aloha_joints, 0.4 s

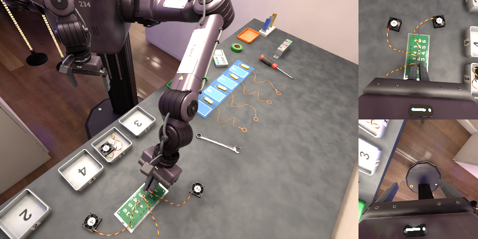R joints 137 3 -108 119 -53 33 -150, 304 52 97, 0 0 -100, 0 -100 0, 110. L joints -56 131 35 85 -31 24 98, 642 316 45, 40 -30 -87, -59 -81 0, 5. Torso joints 609. Camera 822 373 656, -59 2 -81, -7 99 8
[-0.970, 2.283, 0.610, 1.477, -0.548, 0.412, 1.704, 0.05, 2.383, 0.053, -1.881, 2.086, -0.923, 0.576, -2.615, 1.00, 0.609]

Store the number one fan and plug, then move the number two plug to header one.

[-0.924, 2.234, 0.585, 1.521, -0.566, 0.403, 1.676, 0.00, 2.382, 0.054, -1.883, 2.085, -0.922, 0.575, -2.617, 1.00, 0.609]
